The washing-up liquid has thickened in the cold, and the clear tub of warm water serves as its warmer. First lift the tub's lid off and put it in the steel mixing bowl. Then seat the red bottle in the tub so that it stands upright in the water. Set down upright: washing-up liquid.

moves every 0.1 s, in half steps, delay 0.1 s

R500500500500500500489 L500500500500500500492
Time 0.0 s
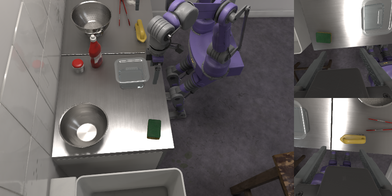C560 R504708507500600500490500600080e591671554 L524705396500600500491500600080e597673459

R509514487498496503500 L494510513498500506500
R522534467494490506477 L488528533499500516484
R532554452490484512500 L484542549498498525500
R535566444485478519487 L480548559496498531492
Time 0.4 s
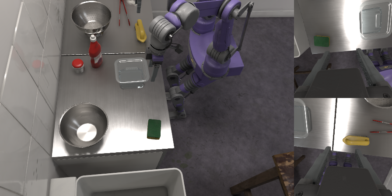C560 R508715501495600496484503599057e597669557 L521710402490599499490500600064e605669467

R530570443485476523500 L478550562495498533500
R525568447485476523489 L477550559497498534493
R520566451483476525500 L476548558497498534500
R517562456483478525488 L476548558497498534493
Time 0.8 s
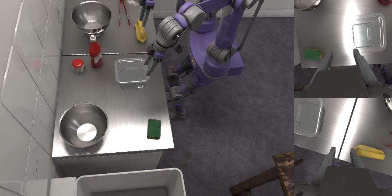C560 R514729489480596482465510593035e608667565 L516721415466594495488501599049e621667480

R516560458483478525500 L477548559497498534500
R516558458483478525489 L479548561497498534500
R518556459485476526500 L476550561495498533500
R518556459486476524488 L477550564495498533500
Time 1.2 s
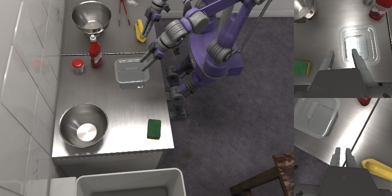C560 R517742480466588467448512585012e614667570 L511732427444582492487501599042e635668487

R518554459485476523500 L478548562496498531500
R519552457483478525500 L481546557498498528500
R521552457485476526500 L487532542500500519500
R524552453486476524500 L495514518500500507500
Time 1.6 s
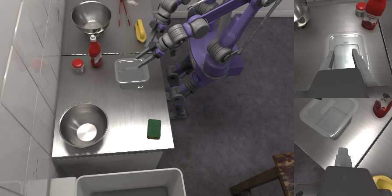C560 R522754471458576451432509573000e614667570 L508741439429570489485500599042e643669487

R525550452486474522500
R530550448486474522500
R533546450488476521500
R535540451491476518500 L500500500
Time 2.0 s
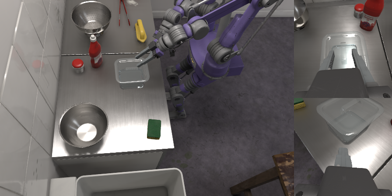C560 R528764461456563436419503559000e607667564 L507741440429569489485500599042e643669486

R526526464494482513500
R513512484
hold
hold
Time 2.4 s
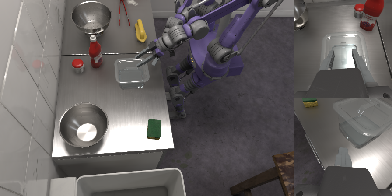C560 R531768456458559431415499552000e603668559 L507741440429569489485500599042e643669486

R497502498 L498502499499500502500
R487516491 L489506498498500511500
R475532483 L481510497497500522500
R464540478 L474512495496500531500
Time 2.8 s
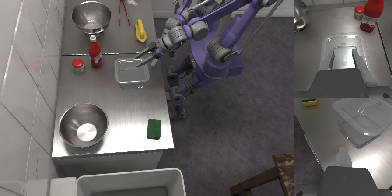C560 R529771454458559431415500552000e599669555 L505742439424563488485500599042e643669486

R458540477 L473512497495500533500
R462528482 L473514497494500534500
R471514490 L473516497494500534500
R483504496 L476516496494500534500
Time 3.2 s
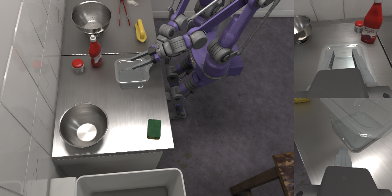C560 R521777450458559431415500552000e591672547 L499746439410542486485500599042e635667483

L476518496495502533500
L478522497496502531500
L479524496496500531500
L485526497496500524500
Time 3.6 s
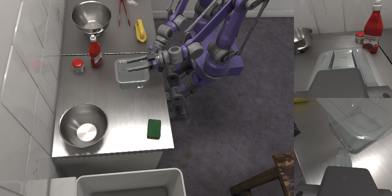C560 R520777450458559431415500552000e591672547 L495750438403518486485500599042e615667474

L489528498497500515500
L494520501499500509500
hold
hold
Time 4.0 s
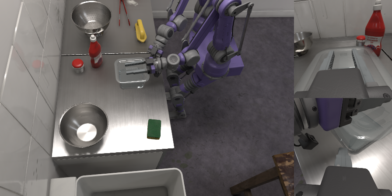C560 R520777450458559431415500552000e591672547 L493754438402510485485500599042e602670469

L500500500500500500460
L500500500500500500460
L500500500500500500460
L500500500500500500472
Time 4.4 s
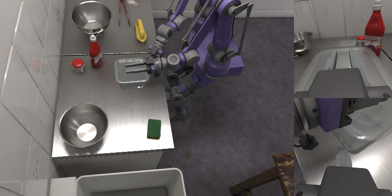C560 R520777450458559431415500552000e591672547 L493754438402510485485500599018e602670469

hold
hold
hold
hold
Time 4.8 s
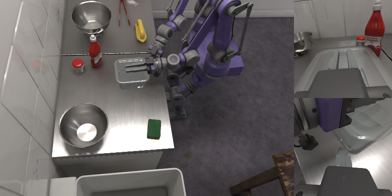C560 R520777450458559431415500552000e591672547 L493754438402510485485500599018e602670469

hold
R497500501 L499496502501500496500
R494500501 L499492502502500489500
R493500500 L499490502502500487500
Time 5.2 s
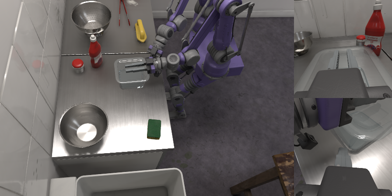C560 R520777450458559431415500552000e590672547 L493754437402514485485500599018e605669470

R496500499 L500490500502500487500
R497500498 L500492500502500487500
R497500498 L498492499503500485500
L496492499503500485500
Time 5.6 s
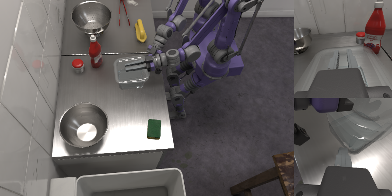C560 R519777450458559431415500552000e590672546 L493752438404524486485500599018e615667474

L498492499503500485500
hold
hold
hold
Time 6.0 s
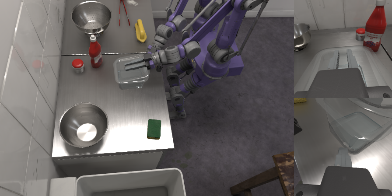C560 R519777450458559431415500552000e590672546 L493751437406531486485500599018e620667476

R512480515500500500510 L496474492501498498500
R521456533502500501518 L491448482499496497500
R517430547504498501500 L480438461501492496500
R499414552503498499520 L469444439503486495500
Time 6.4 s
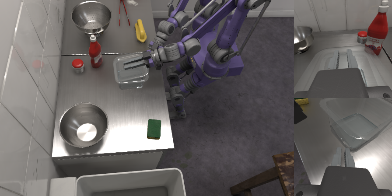C560 R521771455458560432415499552015e595670552 L491744435407533484483500599018e624666478

R472410546 L458460419503484495500
R449414541498500499509 L451474410502484494500
R434418535498500499500 L449488406503484492500
R425422530498500499509 L451496408503484492500
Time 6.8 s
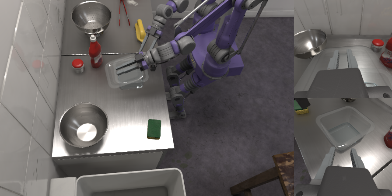C560 R513750465459561432414500551037e610667565 L481736415411538474471499596018e617667476

R419426525497500498500 L453502409503484492500
R412432524497500498509 L454508407503484492500
R407438520496502499500 L451512408502486494500
R404444518496502499503 L453514409502486494500
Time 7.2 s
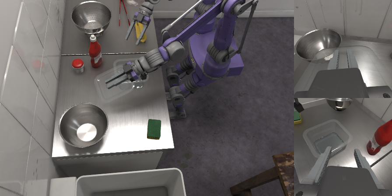C560 R495735471460560431414502551055e606667562 L470737395417543465461499592018e602670467

R404448515497500501500 L453516409503486492500
R399454515497500501500 L453516409503486492500
R396462513496500502500 L453518409502486494500
R395472510498500503500 L455518413502486494500
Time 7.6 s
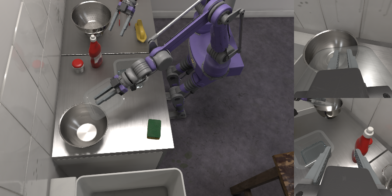C560 R473725474461559429414503551058e593670557 L460741375423548458452499588018e589677457

R405488506499498504500 L460518423502486494500
R422502506500498507500 L468514436501488496500
R455506503 L482508462501494498500
hold
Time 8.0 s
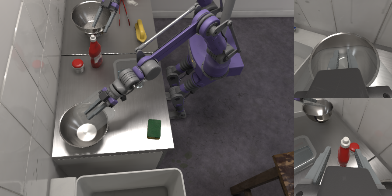C560 R457725475460558429413500549058e580675553 L453744362428551453445500584018e580684449

L502498501500500500500
hold
hold
hold
